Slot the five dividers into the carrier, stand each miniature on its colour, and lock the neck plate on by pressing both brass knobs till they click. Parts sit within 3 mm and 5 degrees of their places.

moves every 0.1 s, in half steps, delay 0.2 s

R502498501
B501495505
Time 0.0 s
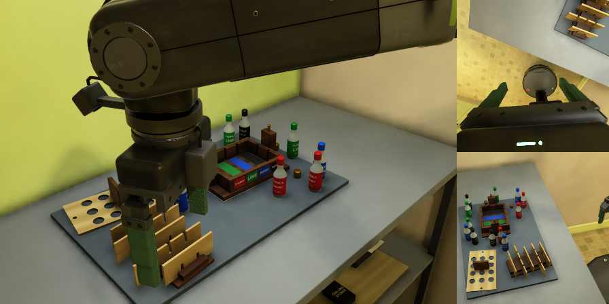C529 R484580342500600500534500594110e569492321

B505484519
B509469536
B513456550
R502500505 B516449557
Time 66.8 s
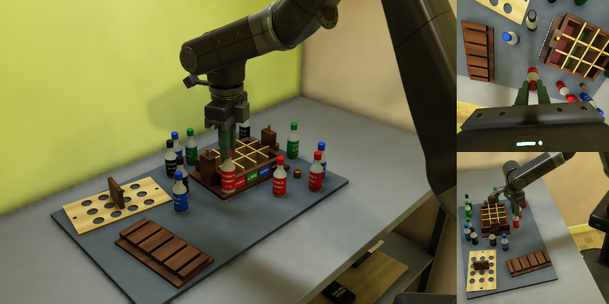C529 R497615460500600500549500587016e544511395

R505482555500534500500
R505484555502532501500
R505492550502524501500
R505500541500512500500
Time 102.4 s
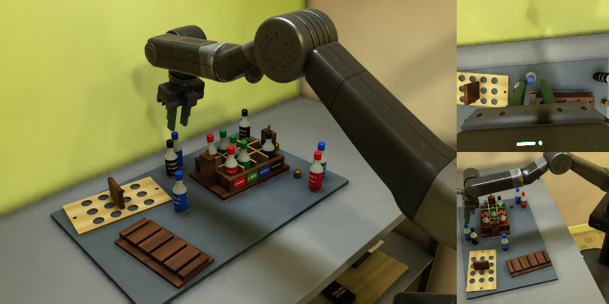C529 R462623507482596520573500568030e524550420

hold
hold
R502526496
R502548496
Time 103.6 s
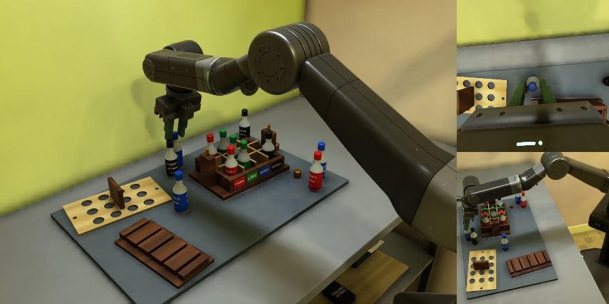C529 R461631507481596520573500568030e523552421

hold
R501496498
hold
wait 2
R504478497
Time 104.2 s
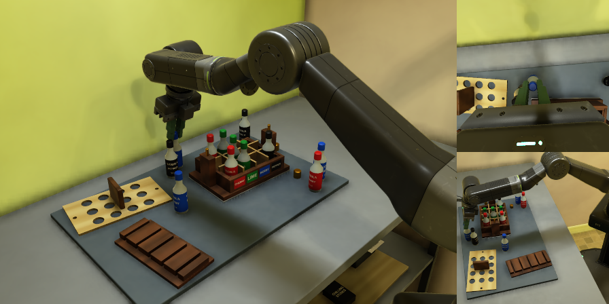C529 R461631508481596521573500568016e523552421

R504456497
R506428497
R512412495
R520400492
R531402489
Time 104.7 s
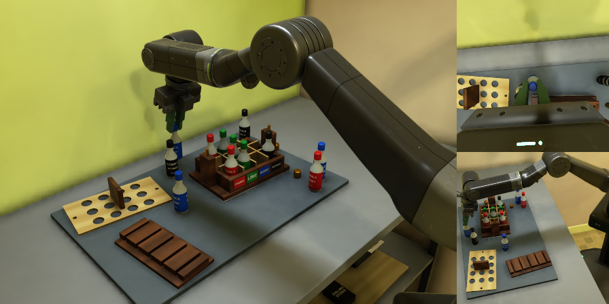C529 R461623507481596521573500568016e524549420

R549414485
R568428479
R584448474
R595464471
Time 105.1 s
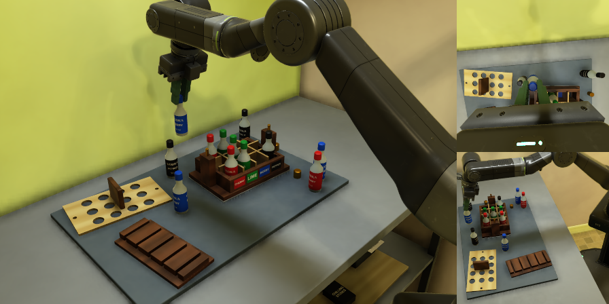C529 R470601505481596521573500568016e533533414

R599474471
R600474469
R597476470
R595482471
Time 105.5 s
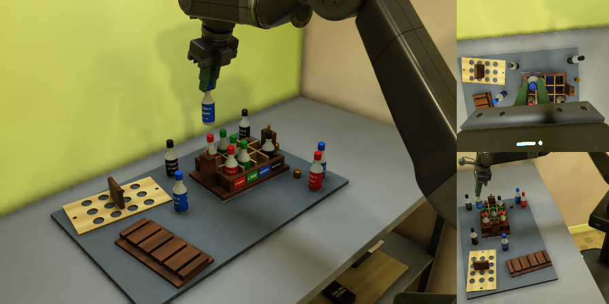C529 R487594500481596521573500568016e543520408

R581508475
R568536479
R546566486
R530582491
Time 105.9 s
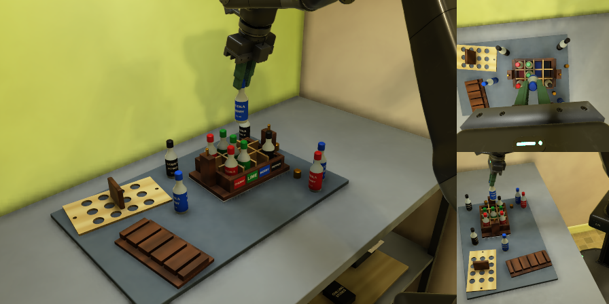C529 R508593494481596521573500568016e557508401

R514578494
R506556497
R504530497
R504512497
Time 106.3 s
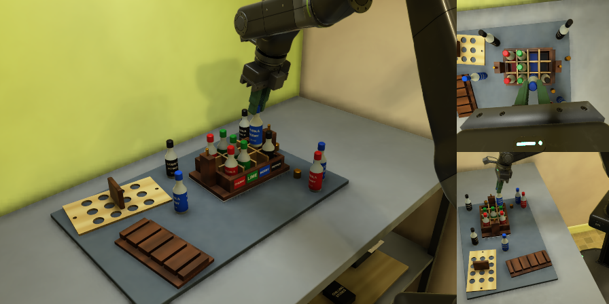C529 R514610492481596520573500568016e556510404

hold
hold
hold
R501520498
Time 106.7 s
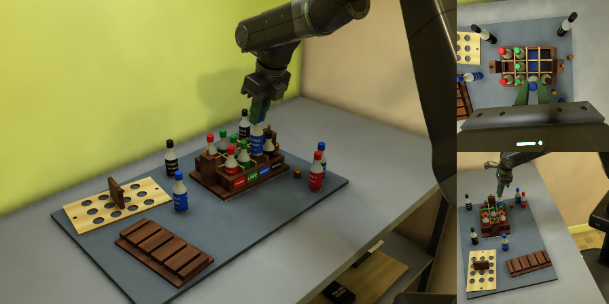C529 R514613492481596521573500568016e556511405

R501544498
R501562498
R501562498
R502542496
R502516496500500500511
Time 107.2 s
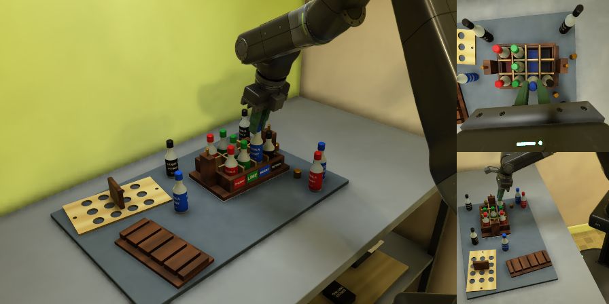C529 R514623492481596520573500568016e553515409

R502502496
hold
hold
hold
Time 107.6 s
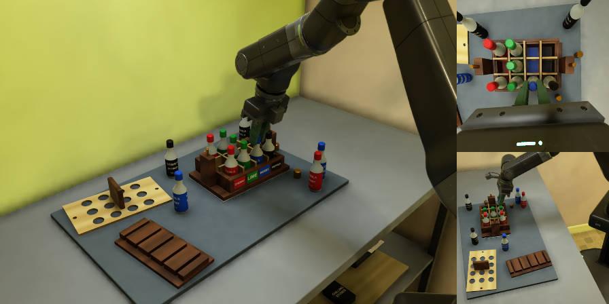C529 R514627492481596520573500568020e552516410

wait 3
R504478497500500500503
R507456495
R527448487496500495500
R552456478490500490500
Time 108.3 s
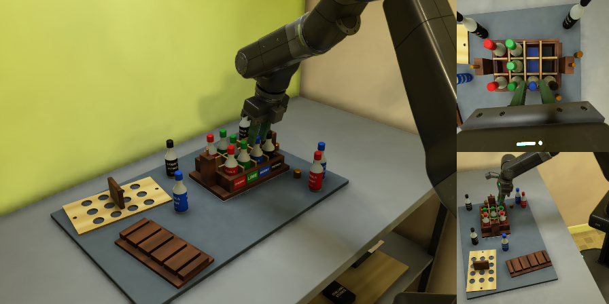C529 R514626492482596520573500568027e553515409

R581480466485500485500
R599504458483500484500
R606520454482500483500
R603526455482500483500
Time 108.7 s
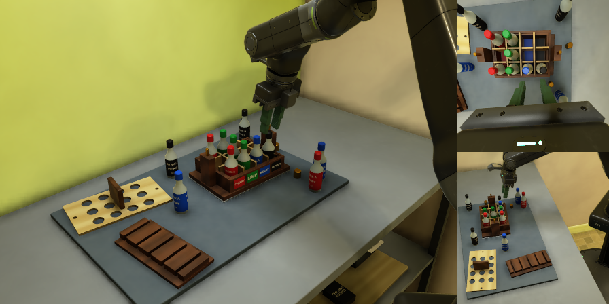C529 R528618487489599512573499568030e560509405

R585522464486500488500
R563516475493500492500
R536508483
R514502491
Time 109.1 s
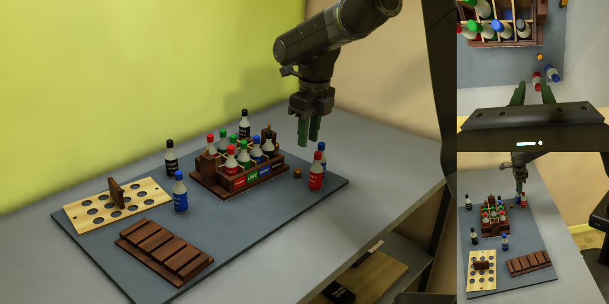C529 R547623479499600501573500568030e565508406

R502500496498500499500
R501500498
hold
hold
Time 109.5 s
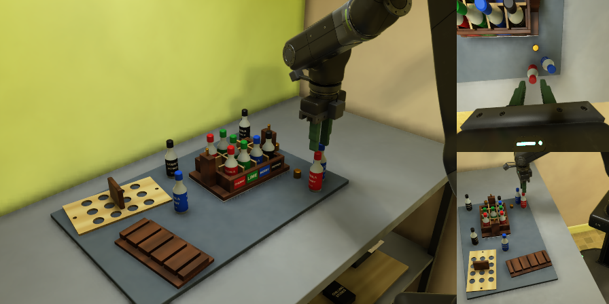C529 R550624477500600500573500568030e566508406

R499524497
R499546497
R500538500
R501514498
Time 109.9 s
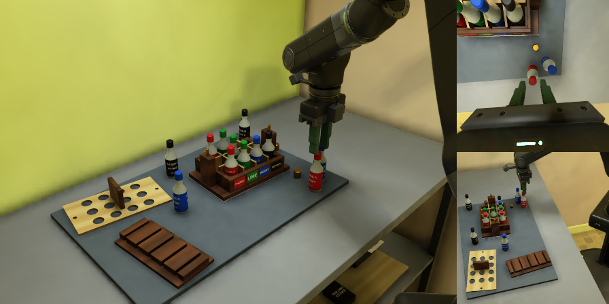C529 R550629477500600500573500568030e565510408

hold
hold
R501498498500500500479
hold
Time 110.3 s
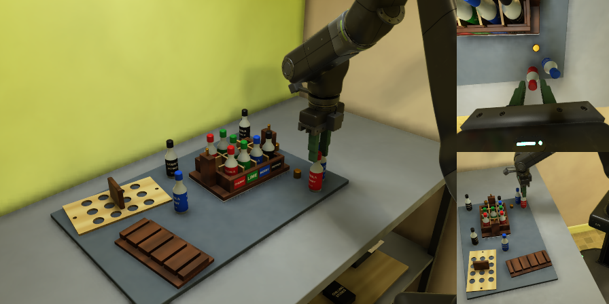C529 R550631477500600500573500568030e564510409

hold
hold
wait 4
R499480497
R498458499
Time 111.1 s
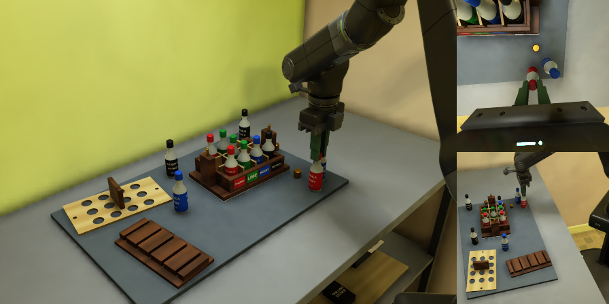C529 R550631477500600500573500568016e564510409

R496428500
R491410500
R479400500
R464402504
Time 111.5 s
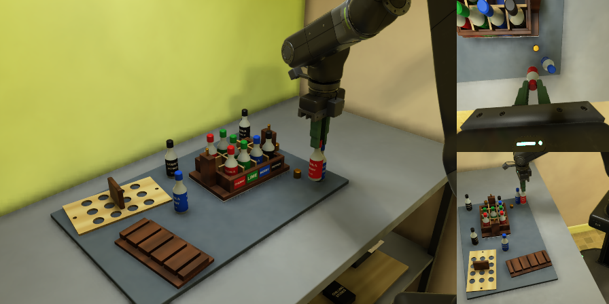C529 R549617477500600500573500568016e567506403

R444414507
R426432511
R412454512
R402470514
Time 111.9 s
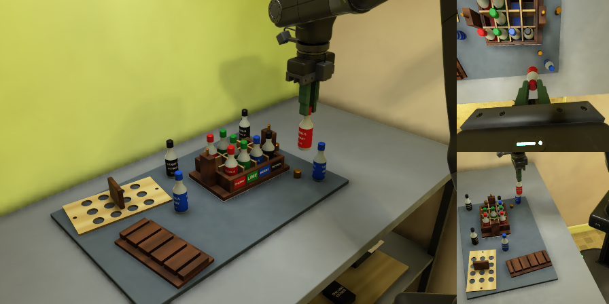C529 R538599479500600500573500568016e565504398

R398476514
R398476514
R400476513
R402482514
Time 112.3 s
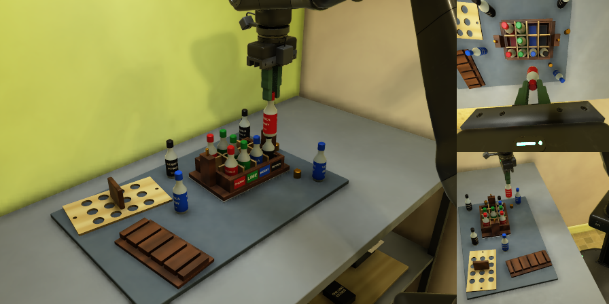C529 R516593483501600500573500568016e554510402

R412506512
R427534509
R450564505
R470584502
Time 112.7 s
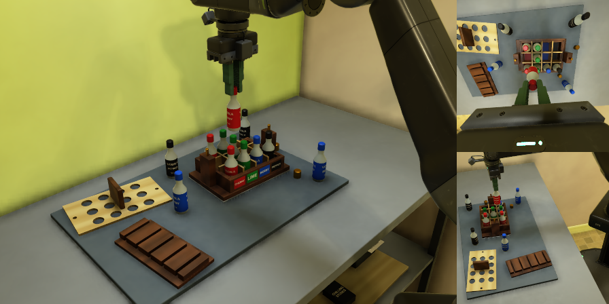C529 R499593486501600499573500568016e545517406

R487578500
R496558498
R501530498
R501512498
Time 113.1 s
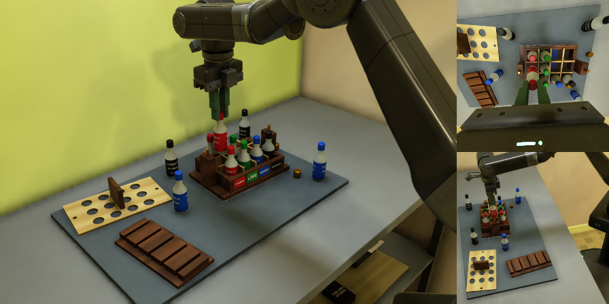C529 R492610487500600500573500568016e538525411

hold
hold
hold
R503520499
R503544499
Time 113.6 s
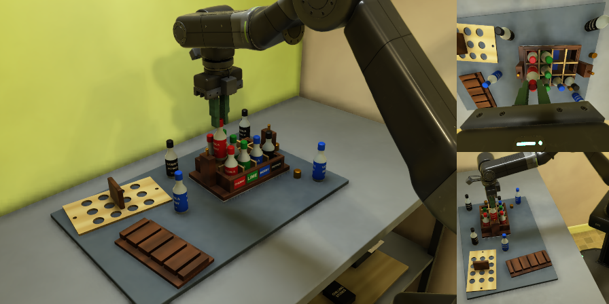C529 R492612487500600500573500568016e538525411

R503562499
R502562496
R502542496
R501516498500498500511
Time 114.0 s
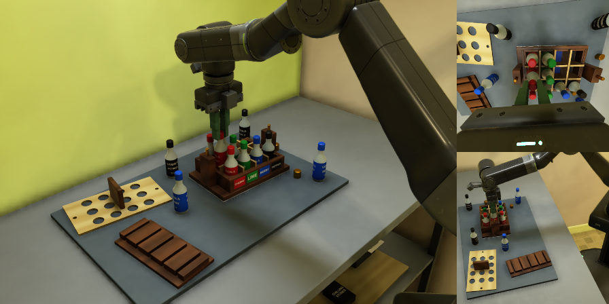C529 R492625487500600500573500568016e536529413

hold
hold
hold
hold
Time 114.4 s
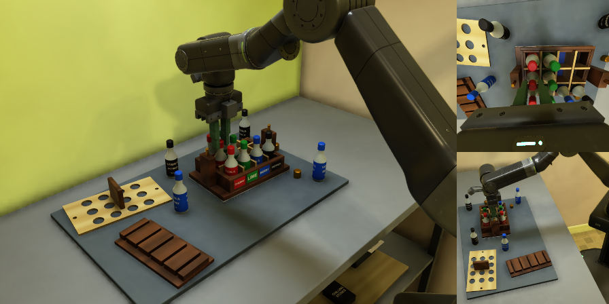C529 R492627487500600499573500569027e535530414

hold
R502480496502502501503
R498464499
R478458504503500504500
R453466511504498505500
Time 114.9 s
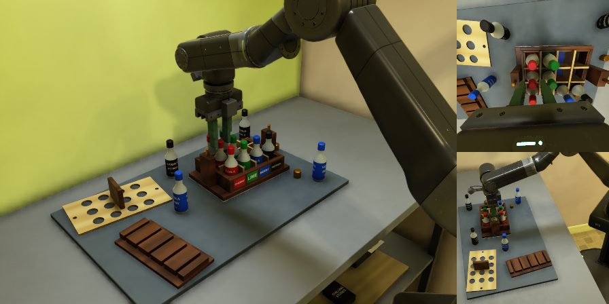C529 R492623487500600500573500568030e536529413

R428482516508500506500
R411498523510500507500
R404508524510500510500
R408512524510500510500
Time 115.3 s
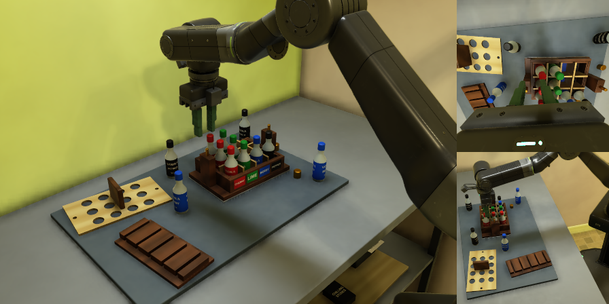C529 R480619490496600504573500568030e532532413

R427512518507500508500
R450514512
R474510506
R490504502502500501500
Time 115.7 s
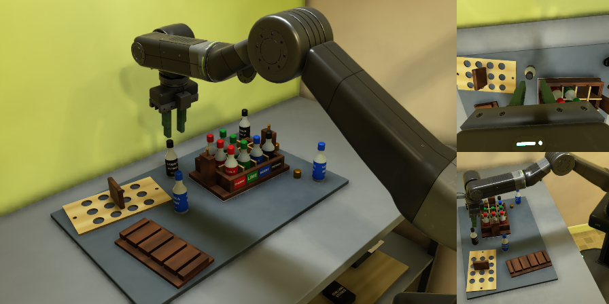C529 R461623495491599510573500568030e521548416

hold
hold
hold
R502524496
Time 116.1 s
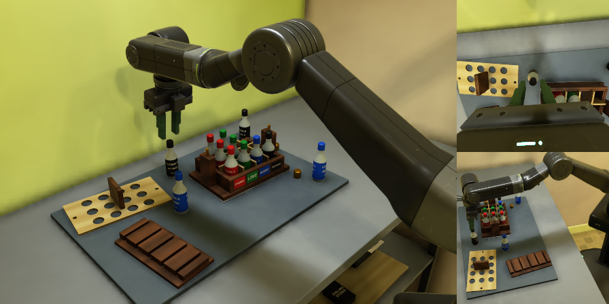C529 R459623496491599510573500568030e520550417

R502548496
R501540498
R503514499
hold
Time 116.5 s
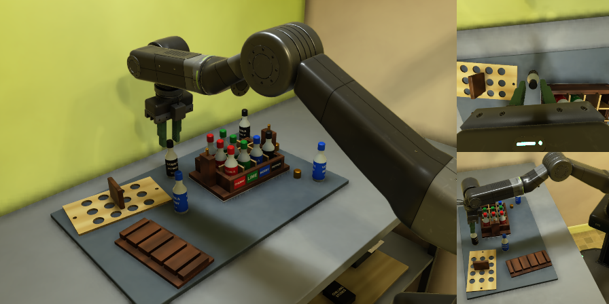C529 R459631496491599510573500568030e519552417

hold
hold
R501498498500500500479
hold
R502498496
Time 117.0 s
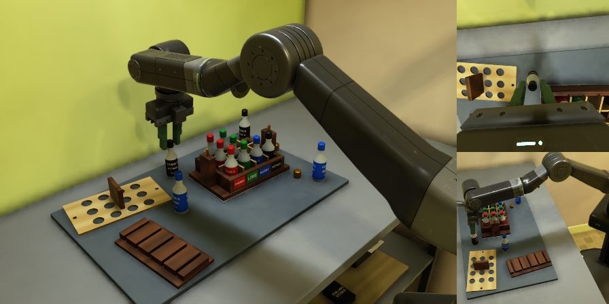C529 R460631496491599510573500568030e519552417

hold
hold
hold
hold
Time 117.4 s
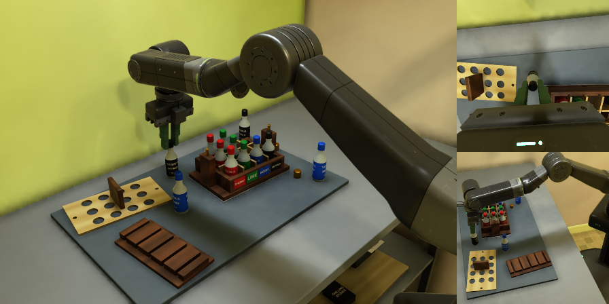C529 R459631496491599510573500568017e519552417

hold
R503476499
R505450498
R512420502
R524404506
R539398512
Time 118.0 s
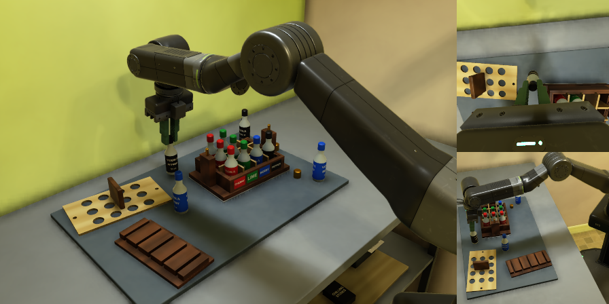C529 R460624496491599510573500568016e521549417

R556406518
R574422526
R588438531
R598458534
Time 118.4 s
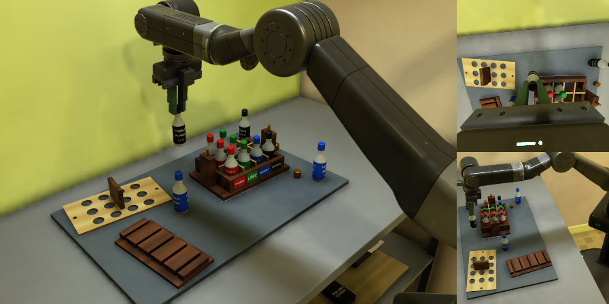C529 R469604500491599510573500568016e528540417

R604474535
R606492536
R603508537
R590536532
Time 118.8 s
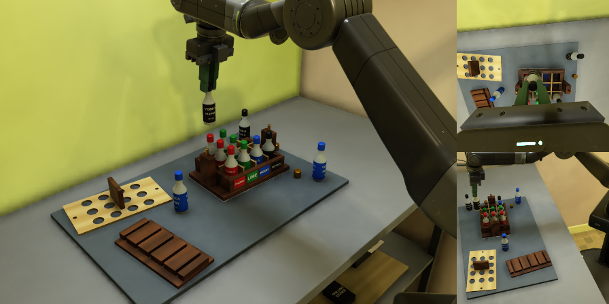C529 R490596507490599510573500568016e540531419

R573560525
R544566515
R522556505
R507534499
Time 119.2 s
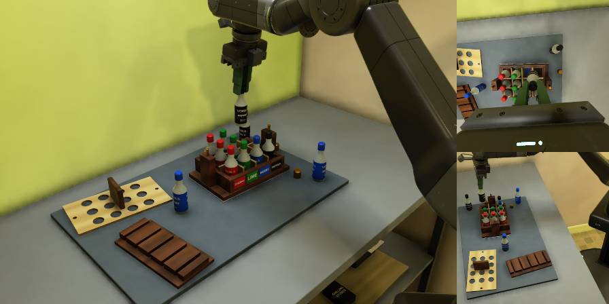C529 R508606514491599510573500568016e547531423

R503512499
R502500496
R502498496
hold
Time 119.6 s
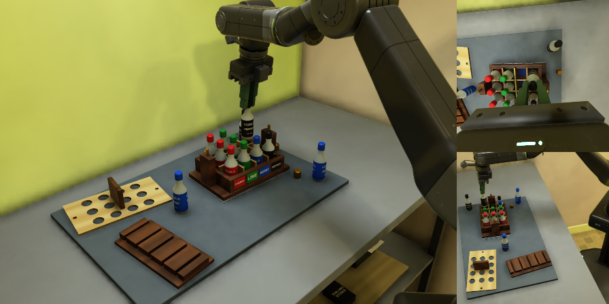C529 R509613515491599510573500568016e547532424

hold
R501520498
R501544498
R501562498
R501562498
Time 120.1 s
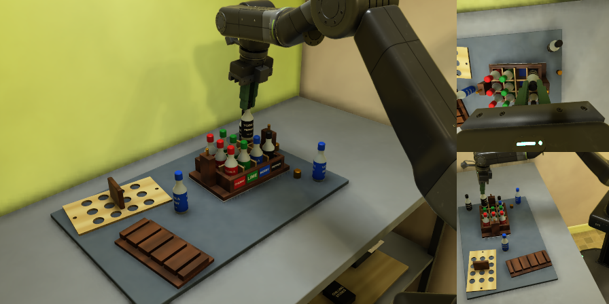C529 R509614515491599510573500568016e547532424

R501542498
R503516499500500500511
hold
hold
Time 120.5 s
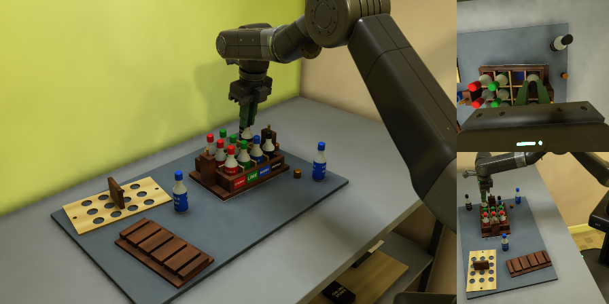C529 R509627515491599510573500568016e545536427

hold
hold
hold
R502482496502500501503
R501464498
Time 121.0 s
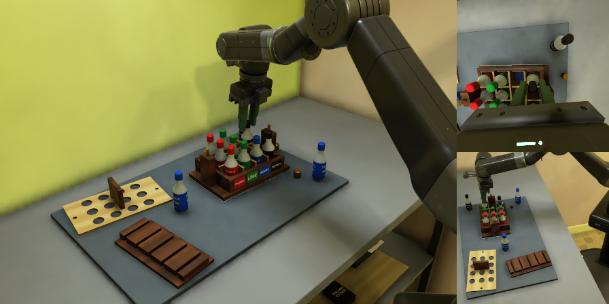C529 R509627515491599510573500568027e545537427

R501450512504500505500
R500452530509500509500
R499470554515500515500
R496492575518500517500
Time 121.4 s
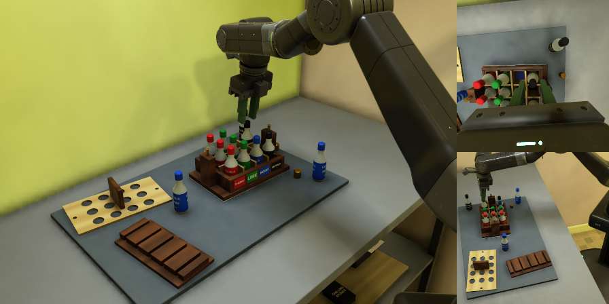C529 R509621516490599512573500568030e546534426

R499512588520500518500
R497522587519500519500
R498522572515500515500
R501516550
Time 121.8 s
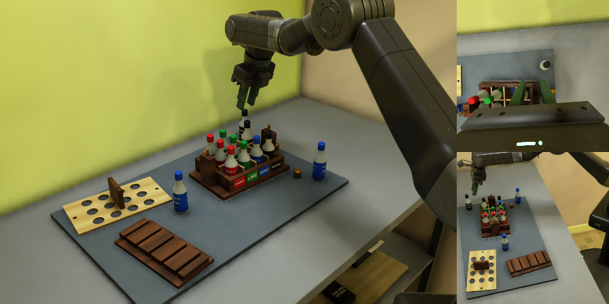C529 R508619533477594525573500568030e549542434

R501508528504500502500
R502502510
R502498501
hold
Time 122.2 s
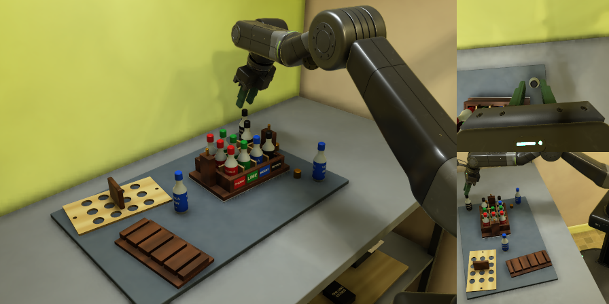C529 R508623543473592529573500568030e549550438

hold
hold
R502510496
R502522496
R501532498
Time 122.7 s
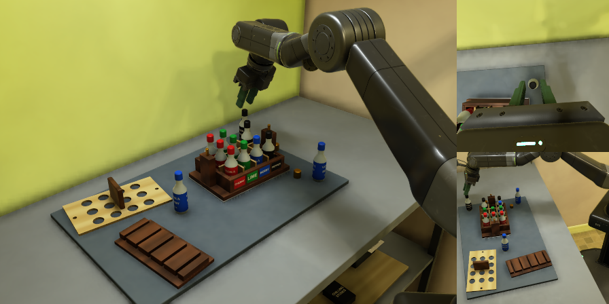C529 R508623544473591530573500568030e549550438

R501532498
R502522496
R502506496
R501500498
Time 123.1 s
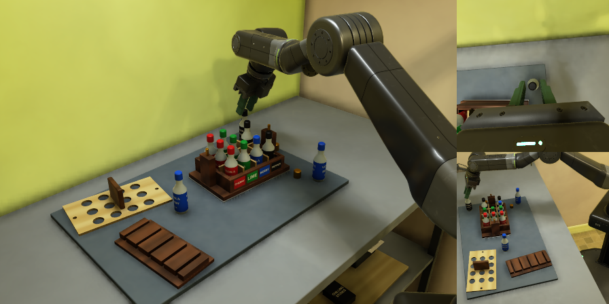C529 R508630544473592530573500568030e549552439

hold
R502498496500500500479
hold
hold
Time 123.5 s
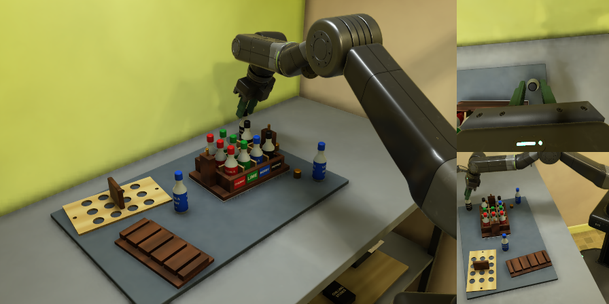C529 R508631544473592530573500568030e549553439

hold
hold
hold
hold
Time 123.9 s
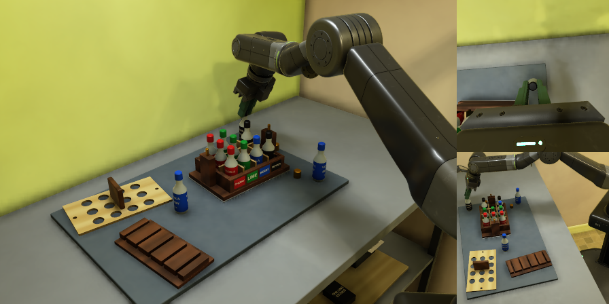C529 R508631543473592530573500568016e549552439

hold
R501478498
R501456498
R502426496
R503408495
R505396487
R506398476
